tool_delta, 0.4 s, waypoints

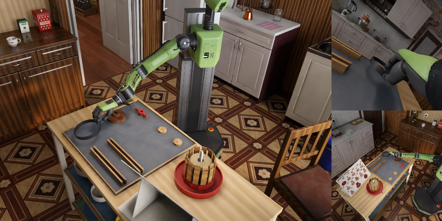R -324 1014 1252, -40 87 -30, -69 -50 -52, 1, tips 16 41 122, 22 58 125, 4 57 126, -12 60 121. Base. Camera 1093, 2 59 80, 100 -3 0

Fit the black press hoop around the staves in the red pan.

R553505436500500500499t500517493i498484493m500491495r500499500 B501500500
